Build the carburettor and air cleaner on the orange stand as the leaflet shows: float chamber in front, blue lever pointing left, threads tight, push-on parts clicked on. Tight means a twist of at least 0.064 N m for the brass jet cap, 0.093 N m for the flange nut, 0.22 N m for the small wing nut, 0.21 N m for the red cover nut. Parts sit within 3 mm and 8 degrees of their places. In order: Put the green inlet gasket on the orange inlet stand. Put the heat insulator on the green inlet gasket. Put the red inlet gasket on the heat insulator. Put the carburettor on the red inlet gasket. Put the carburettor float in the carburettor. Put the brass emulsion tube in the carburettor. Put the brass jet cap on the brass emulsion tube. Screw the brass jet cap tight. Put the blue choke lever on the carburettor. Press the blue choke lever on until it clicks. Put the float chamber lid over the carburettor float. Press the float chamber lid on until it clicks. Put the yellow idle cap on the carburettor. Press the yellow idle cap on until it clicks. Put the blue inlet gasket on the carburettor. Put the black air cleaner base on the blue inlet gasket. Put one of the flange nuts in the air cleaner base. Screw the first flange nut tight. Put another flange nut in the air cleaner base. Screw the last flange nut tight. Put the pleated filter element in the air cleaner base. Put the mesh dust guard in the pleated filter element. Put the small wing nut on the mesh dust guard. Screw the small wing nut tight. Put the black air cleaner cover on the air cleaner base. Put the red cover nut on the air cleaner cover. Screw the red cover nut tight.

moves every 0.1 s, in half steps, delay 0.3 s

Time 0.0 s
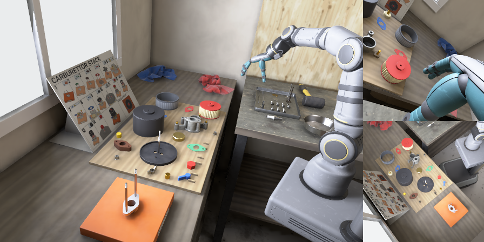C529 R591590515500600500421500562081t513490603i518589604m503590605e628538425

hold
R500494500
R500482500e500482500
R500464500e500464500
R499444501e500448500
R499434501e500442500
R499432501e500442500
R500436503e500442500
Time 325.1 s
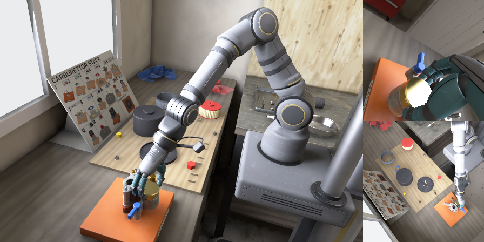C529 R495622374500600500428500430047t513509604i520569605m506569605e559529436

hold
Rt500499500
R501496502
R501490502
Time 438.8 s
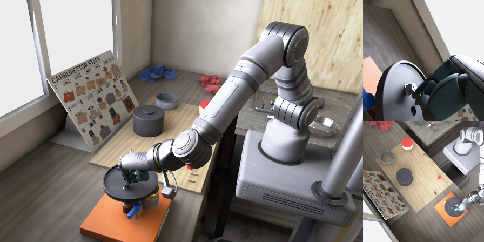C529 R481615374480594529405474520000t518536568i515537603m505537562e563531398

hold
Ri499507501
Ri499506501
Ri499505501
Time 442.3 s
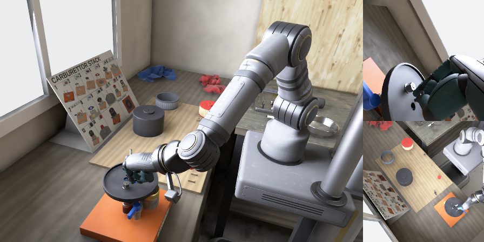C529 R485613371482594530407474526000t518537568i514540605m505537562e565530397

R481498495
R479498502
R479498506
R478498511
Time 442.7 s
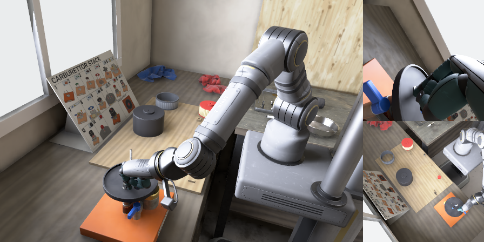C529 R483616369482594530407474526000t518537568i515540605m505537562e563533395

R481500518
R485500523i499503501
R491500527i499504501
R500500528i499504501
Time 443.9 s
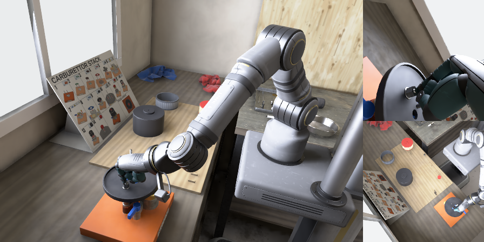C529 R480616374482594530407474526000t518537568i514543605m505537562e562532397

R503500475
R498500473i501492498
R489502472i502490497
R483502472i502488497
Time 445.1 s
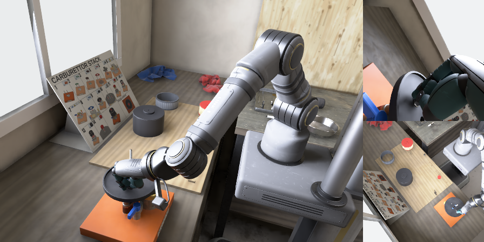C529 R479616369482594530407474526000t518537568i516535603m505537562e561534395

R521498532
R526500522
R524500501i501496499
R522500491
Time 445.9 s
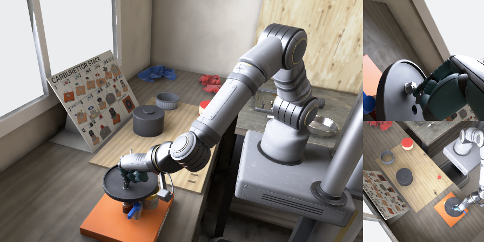C529 R481616374482594530407474526000t518537568i515540605m505537562e563531397

R488500481
R484498487i500501500
R481500495i500502501
R479498502i500501500
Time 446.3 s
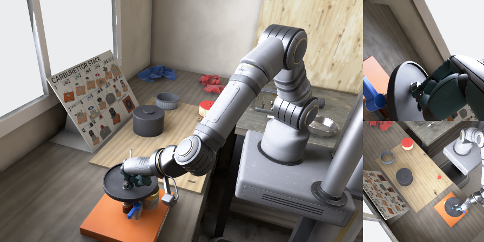C529 R483616371482594530407474526000t518537568i515537604m505537562e562532396

R478498509
R481498516
R487500522i499503501
R492500524
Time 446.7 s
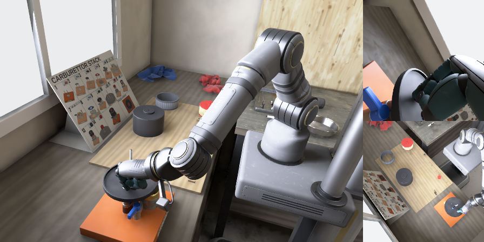C529 R480616368482594530407474526000t518537568i515536603m505537562e561534395

R498500522i499504502
Ri499504501
Ri499505501
Ri499502501
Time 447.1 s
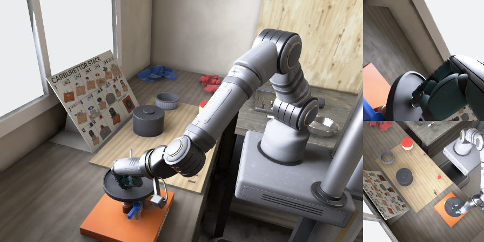C529 R478616370482594530407474526000t518536568i515537603m505537562e560534396

Ri498506502
Ri500499500
Ri501496499
R502498506
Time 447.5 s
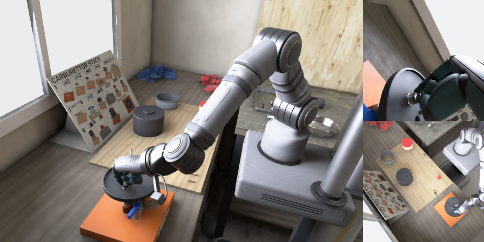C529 R478616372482594530407474526000t518537568i514543605m505537562e560533397

R506498510
R509498512i500498499
R513498512
R514498509i500497499
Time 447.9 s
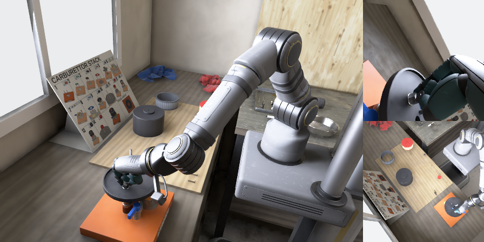C529 R478616372482594530407474526000t518537568i514542605m505537562e560533397

R515500505
R515500500i500499500
R516500496i501496499
R514498492i501495498
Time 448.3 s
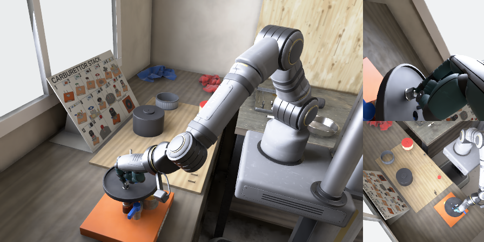C529 R479616374482594530407474526000t518537568i514542605m505537562e561532398

R513498489i501494498
R511500485
R506500483i501492497
R503500480i501492497
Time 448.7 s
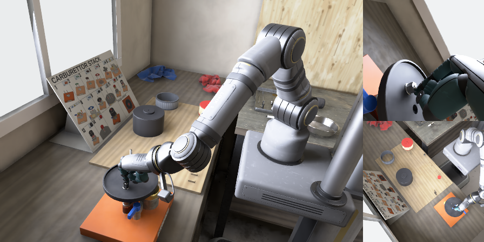C529 R482616374482594530407474526000t518537568i514543605m505537562e562531398

R500500500500500500500
Ri501496498
Ri500501501
R499498509i499503501
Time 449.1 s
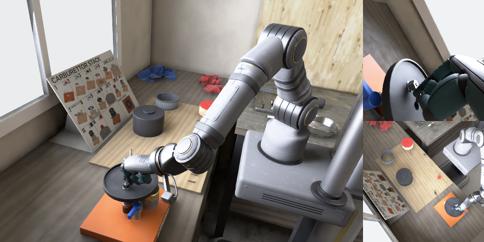C529 R483616373482594531407474526000t518537568i515538604m505537562e563531397

hold
Ri499503501
hold
R500500506
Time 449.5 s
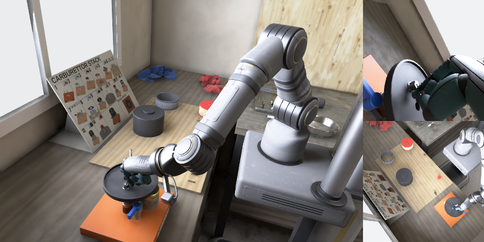C529 R483616372482594531407474526000t518537568i515536603m505537562e563531397

R504500509i499503502
R504496509
R503490507i500502501
R501476504
R501460502
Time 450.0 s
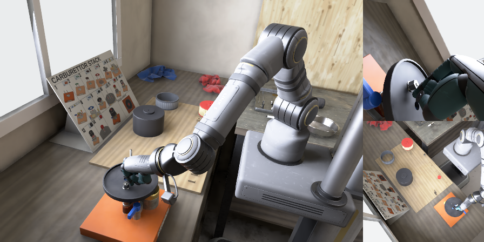C529 R483616373482594531407474526000t518537568i515538604m505537562e563531397

R501442502
R501430502
R499430503
R499444503
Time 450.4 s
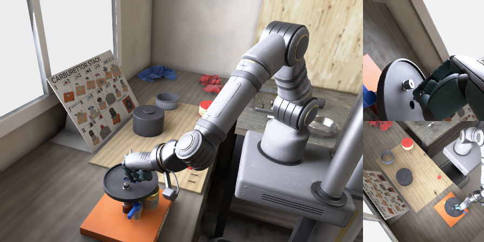C529 R484613373482594531407474526000t518537568i515540605m505537562e564530398

R499464503
R501480502
hold
hold
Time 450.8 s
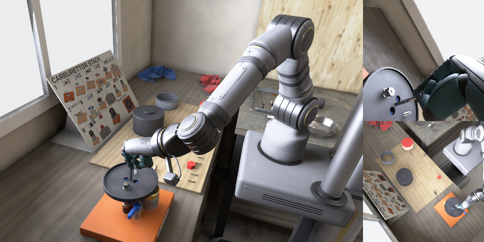C529 R483603374482594531407474526000t518537568i515540605m505537562e567526401

hold
hold
Rt500500502i499503501
Rt499498516i498516503
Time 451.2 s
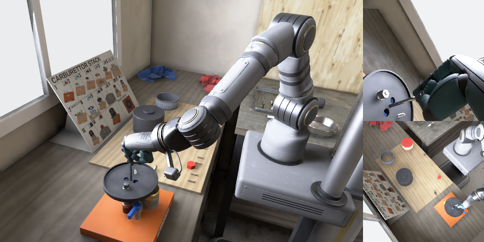C529 R484601373482594531407474526000t518537568i515540605m505537562e568526402

Rt497482533i498533503
Rt496462533i499542499
Rt496458520i500535496
Rt498468505
Rt499483499
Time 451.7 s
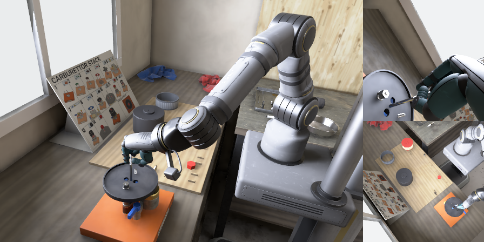C529 R484601373482594531407474526006t516530592i513561608m505537562e568526402

hold
hold
hold
hold
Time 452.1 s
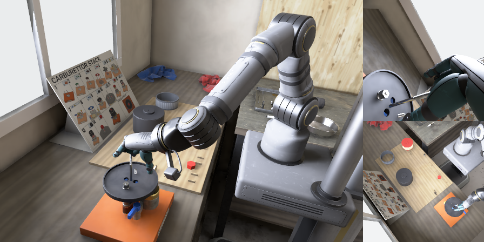C529 R484601373482594531407474526058t513490604i513585605m505537562e568526402

hold
R499502503497492497500t500505501i500499500
R496504501497486497500t500511501i500493500
R496506501496478495500t500515501i500489500
R494508500495472493500t500512500
R493510498496466491500t500511500i500492499
R493512498496462489500t500512500i500489500
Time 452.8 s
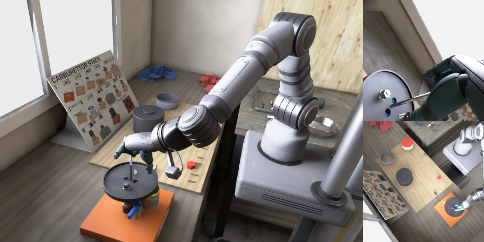C529 R483601373482594529406475523048t513497605i513579606m505537562e568525403

R491514499495456487500t500512500i500488500
R491516499495452487500t500510500i500488500
R489518500497450486500t500508500i500495500
R490518497497448486500t500502500i500495500
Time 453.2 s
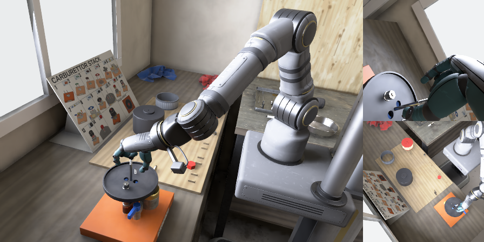C529 R482603373482595524402480506028t513512605i513567606m505537562e569524406

R490520497499448486500t500504500i500496500
R493520498500448483500t500501499i500497499
R494520500500452485500t500507498i500493498m500500498
R494518500501454487500t499501500i499499500m501500500
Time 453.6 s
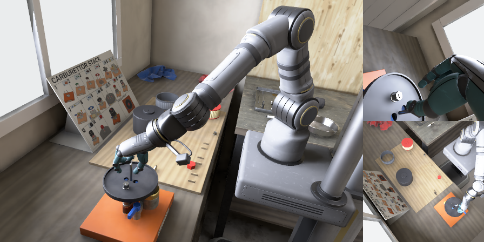C529 R481606372484597518403487480015t513520605i513558606m505537562e569523409

R494516502502458489500t500504500i500497500m500500499
R496514501503462490500t500504499i500496499m500500497
R496510501502468493500t500500501i500501500m500500501
R499508503502474493500t500498501
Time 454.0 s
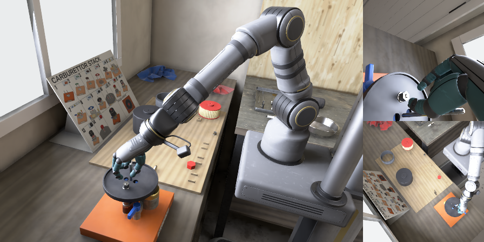C529 R480609371488598515411495456009t513524604i513554605m505537561e566524414

R499504503m500500502
R501502502t500499500m500500501
hold
hold
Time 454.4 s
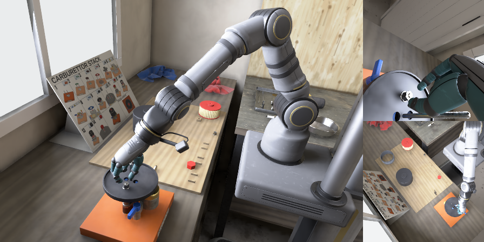C529 R480611371490598514419500441009t513524605i513554605m505537562e561526420

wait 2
R501504502
R501508502
R501516502
R501522502
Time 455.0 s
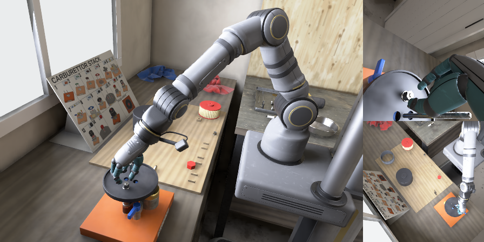C529 R480612371490599514420500439010t513524605i513555605m505537562e560526422

R501522502
R499518503
R499510503
hold
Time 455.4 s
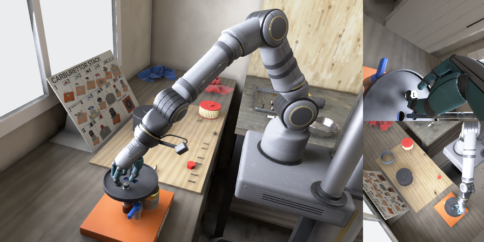C529 R480614371490599514420501439010t513524605i513555605m505537562e559527421

hold
R501500502t500503500i500499500
Rt500505500i500497500
Rt500505500
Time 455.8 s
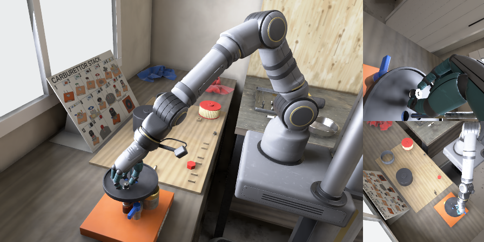C529 R480616371490599514420501439010t513524605i513555605m505537562e559527420

Rt500505500i500496500
Rt499500500i500496501
Ri500496500
Rt500503499i500499499
Rt501513496i501492496m500500499
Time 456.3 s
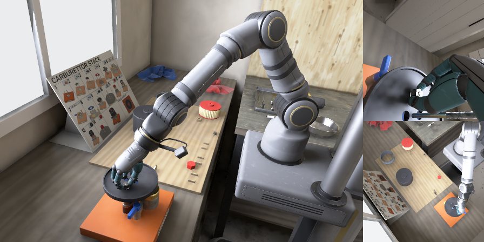C529 R480616371490599514420501439005t513527605i513552605m505537562e559527420

Rt502521492i503484493m500500497
Rt503526489i504478490
Rm500500497
Rm500500497
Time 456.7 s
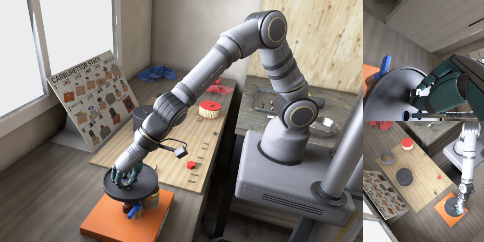C529 R480616371490599514420501439002t513528604i513550605m505537562e559527420

hold
Rm500500497
hold
hold
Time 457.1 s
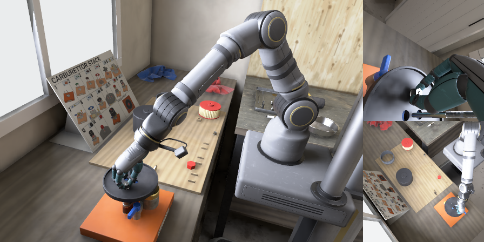C529 R480616371490599514420501439001t513529604i514549605m505537558e559527420

R500498500500506500500m500500498
R500498500500518500500
R498498501500532500500
R498498501500542500500m500501498
R498498501501550502500
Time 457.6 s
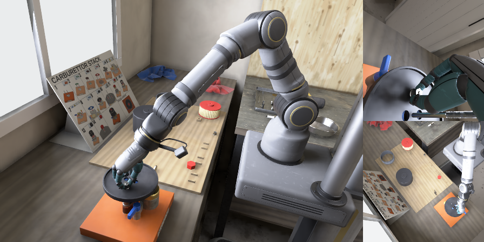C529 R480616371490599514420501440001t513529604i514549605m506537555e559527420

R498498501501554502500
R498498501501556502500t507524489
R496498501498556501500
R496498501498556501500
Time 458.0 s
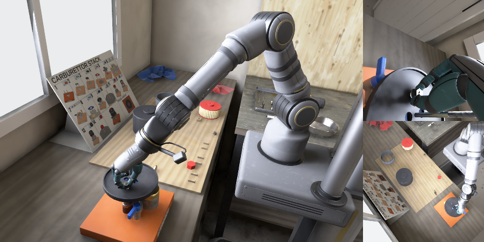C529 R480616371493599516410501456001t511529604i515549605m506538553e561527413

R498498501500556500500t505524489
R500506504502556499500
R497502503500494500500t505523490
R499504503t504516494i501487494
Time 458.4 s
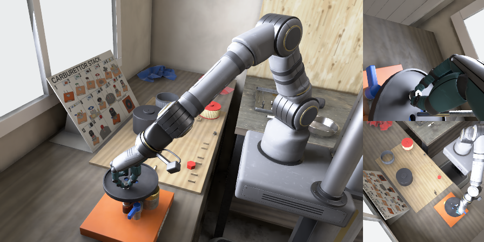C529 R480615371497599516401500484001t511529604i515546604m506539554e563527406

Rt503512497i500492497m500499500
R499504503t503507499i500497499m499499501
Rt503505499i500498499m499499503
Rm499499504
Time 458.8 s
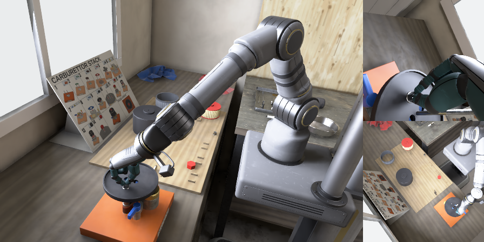C529 R479614370499599517400499495000t511533603i515544604m506539554e563528405

R499500503500500500500
hold
Rm499500502
hold
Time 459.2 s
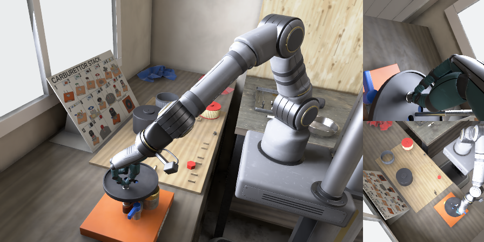C529 R480614370497599517401499489000t511533604i515545604m506537555e563527406

R499500503500500500500
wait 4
Rt501504499i499499500m499501502
Rt501499500i498503501m499501503
Rt501493501i498508502m499501504
Rt501491501i498508501m499501504
R501500502t501490500
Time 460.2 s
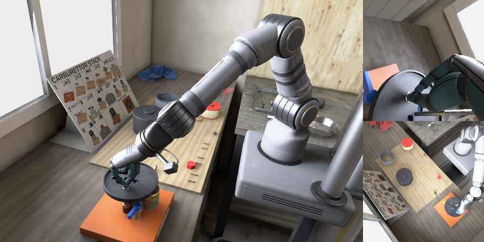C529 R480614371497599517400499490000t512533604i515546604m506536558e563527405

Rt501493500
hold
Rt500500501
R499498503i500501500
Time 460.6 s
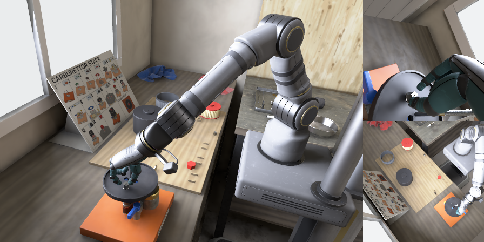C529 R479614371497599517401499490008t513524604i513554605m505537562e563527405

R499496503t500501500
R499488503499498498500
R499478503
R499474503
R501480502
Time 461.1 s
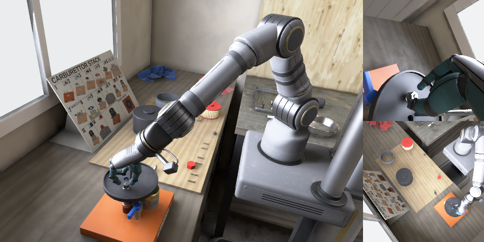C529 R479614371497599517401499490010t513523605i513555605m505537562e563527406

hold
hold
hold
hold
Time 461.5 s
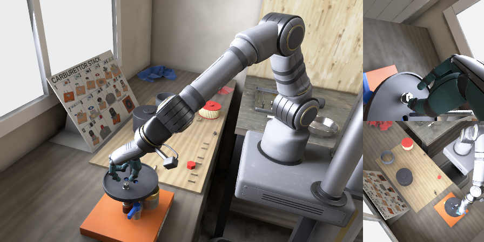C529 R479611371498599517401500489010t513524604i513555605m505537562e564527407

R499502503500494500500
R501504504500486500500
R501506504500480500500
R502506506501478502500
R501504504501482502500
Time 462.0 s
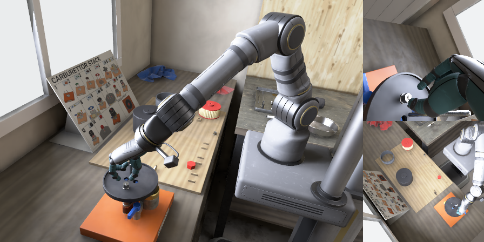C529 R479610370498599517401500488010t513524604i513555605m505537562e564526407

hold
R501500502500496500500
hold
hold
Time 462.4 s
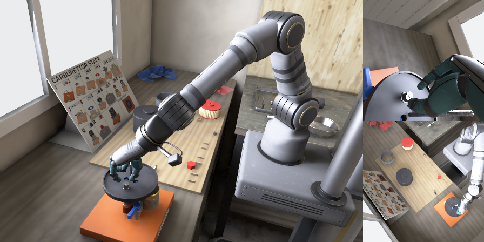C529 R480611371495598517403499477010t513524604i513555605m505537562e564526408

R501502502499490498500
R501504502499480498500
R501506504500470500500
R501506504500468500500
R501512504500476500500
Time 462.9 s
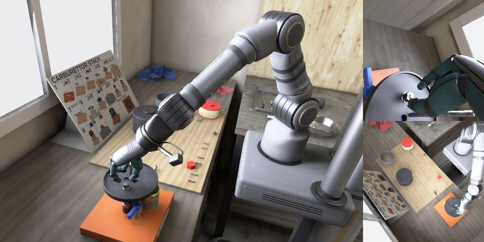C529 R480612371495599517403500474010t513524604i513555605m505537562e564526409

R501520502
R499522503
R501518502t500502500i500498500
R499510503t500504500i500495500
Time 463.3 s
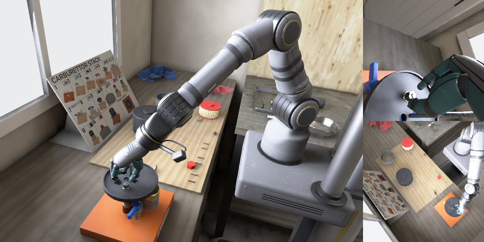C529 R480613371493598516408500460010t513524604i513555605m505537562e563526412

Rt500504500
Rt500504500i500495500
R501500502t500499500i501495500
Ri501495500
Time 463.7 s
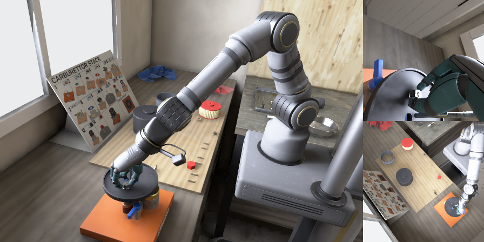C529 R480616371493598516409500459006t513526604i513552605m505537562e562526411

Rt500509497i501492497m500500499
Rt502518494i503484493m500500497
Rt502524491i504478489
Rt502519493i503482491m500500497
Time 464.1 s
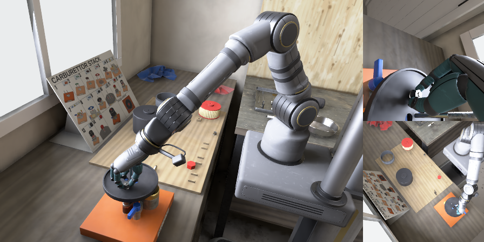C529 R480616371493598516409500459005t513525605i514549606m505537562e562526411

Rm500500497
hold
Ri503483492m500500497
hold
hold
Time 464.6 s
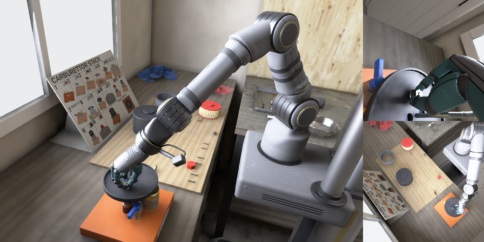C529 R480616371493598516409500459002t512528604i513548605m505537558e562526411

Rm500500498
R500498500500508500500
R498498501500518500500t506518493i500483492m500500498
R498498501500528500500
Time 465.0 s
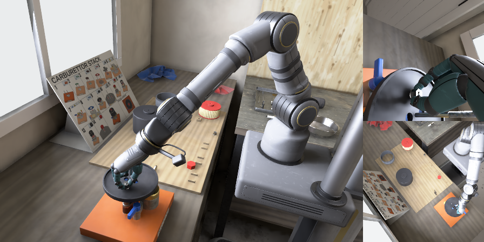C529 R480616371493598516409500459001t511529604i517548605m505537556e562526411

R499498503500536500500t507519493i501482492m500501499
R499498503500540500500
R499498503500542500500
R498498501500544500500
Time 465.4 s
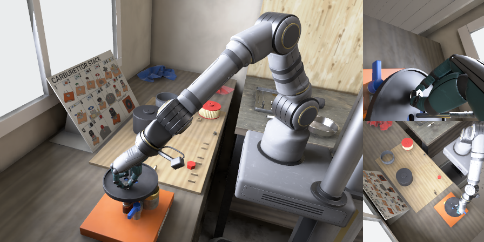C529 R480616371495599516405500468002t512528604i513547605m505537553e563527409

R500498500500544500500t505522491i502480491
R498498501500544500500t506523490i503479490
R500498500500540500500
R501498502500536500500
